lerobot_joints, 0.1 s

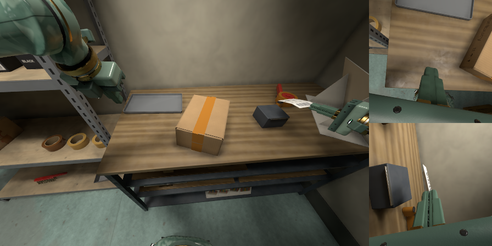R joints 16 59 10 83 131 -54 -137, 574 -492 196, 86 47 -19, 16 10 98, 0. L joints 126 55 -94 125 124 -106 103, 457 222 287, 42 0 -91, 0 -100 0, 0. Torso joints 319. Base. Head 3 45. Camera 154 4 498, 71 4 -71, 5 -100 0
{"right_j1.pos": 16.2, "right_j2.pos": 58.6, "right_j3.pos": 9.9, "right_j4.pos": 83.1, "right_j5.pos": 131.1, "right_j6.pos": -54.1, "right_j7.pos": -136.7, "right_grip.pos": 0, "left_j1.pos": 125.9, "left_j2.pos": 55.4, "left_j3.pos": -94.2, "left_j4.pos": 124.9, "left_j5.pos": 124.0, "left_j6.pos": -105.8, "left_j7.pos": 102.8, "left_grip.pos": 0, "t1.pos": 319.5, "forward.pos": 0.0, "left.pos": 0.0, "turn_left.pos": 0.0, "pan.pos": 3.1, "tilt.pos": 45.0}

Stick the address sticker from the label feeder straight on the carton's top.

{"right_j1.pos": 16.4, "right_j2.pos": 58.4, "right_j3.pos": 9.9, "right_j4.pos": 82.9, "right_j5.pos": 131.3, "right_j6.pos": -54.4, "right_j7.pos": -136.9, "right_grip.pos": 0, "left_j1.pos": 125.9, "left_j2.pos": 55.4, "left_j3.pos": -94.2, "left_j4.pos": 124.9, "left_j5.pos": 124.0, "left_j6.pos": -105.8, "left_j7.pos": 102.8, "left_grip.pos": 0, "t1.pos": 319.4, "forward.pos": 0.0, "left.pos": 0.1, "turn_left.pos": 0.0, "pan.pos": 3.0, "tilt.pos": 45.0}
